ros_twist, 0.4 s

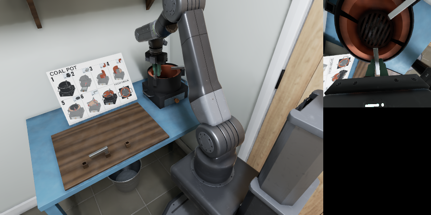R 598 -138 965, 0 1 -100, -90 -43 0, 12. Base. Camera -175 407 1473, 63 -46 -62, -61 -79 -3

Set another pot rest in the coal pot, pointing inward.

twist: {linear: {x: 0.000, y: 0.000, z: -0.024}, angular: {x: 0.00, y: 0.00, z: 0.00}}
gripper: {position: 0.000}
cmd_vel: {linear: {x: 0.000, y: 0.000}, angular: {z: 0.000}}
